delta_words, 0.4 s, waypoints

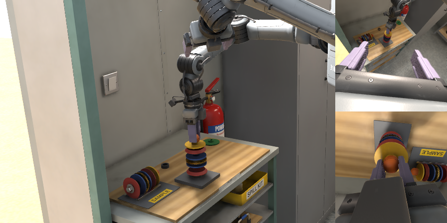R 57 645 1687, 1 100 1, -37 1 -93, 33. L 86 222 1244, -7 54 84, 99 -9 14, 94. Base. Camera 835, -2 30 95, 100 7 0

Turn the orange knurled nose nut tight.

R left 1 cw 48 tipleft 1 close 6 L right 0
